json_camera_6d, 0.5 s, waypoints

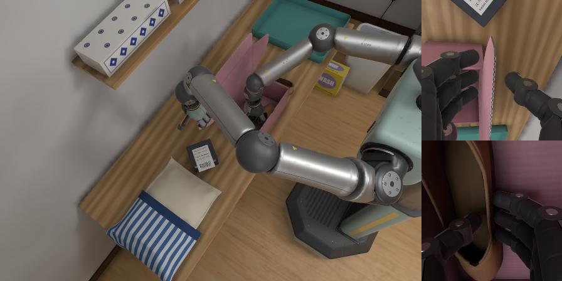R 214 -100 1396, 16 44 88, -81 -46 38, 12, tips 0 -20 145, 23 9 146, 0 10 147, -23 10 147. L -48 -89 1099, 10 25 96, -83 -51 22, 27, tips 0 23 145, 23 -22 146, 0 -22 146, -23 -22 146. Base. Camera 1276, -12 -43 -90
{"right": {"position": [0.214, -0.100, 1.396], "rotation": [-0.569, 0.773, -0.282, -0.806, -0.455, 0.378], "gripper": 0.012, "thumb": [0.000, -0.020, 0.145], "index": [0.023, 0.009, 0.146], "middle": [0.000, 0.010, 0.147], "ring": [-0.023, 0.010, 0.147]}, "left": {"position": [-0.048, -0.089, 1.099], "rotation": [-0.546, 0.824, -0.155, -0.832, -0.510, 0.217], "gripper": 0.027, "thumb": [0.000, 0.023, 0.145], "index": [0.023, -0.022, 0.146], "middle": [0.000, -0.022, 0.146], "ring": [-0.023, -0.022, 0.146]}, "base": [0.000, 0.000, 0.000]}

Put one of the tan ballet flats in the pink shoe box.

{"right": {"position": [0.214, -0.099, 1.397], "rotation": [-0.569, 0.773, -0.281, -0.805, -0.454, 0.381], "gripper": 0.032, "thumb": [0.000, -0.028, 0.145], "index": [0.023, 0.021, 0.146], "middle": [0.000, 0.023, 0.147], "ring": [-0.023, 0.021, 0.147]}, "left": {"position": [-0.048, -0.089, 1.100], "rotation": [-0.546, 0.823, -0.156, -0.832, -0.511, 0.217], "gripper": 0.028, "thumb": [0.000, 0.024, 0.145], "index": [0.023, -0.022, 0.147], "middle": [0.000, -0.022, 0.147], "ring": [-0.023, -0.022, 0.147]}, "base": [0.000, 0.000, 0.000]}
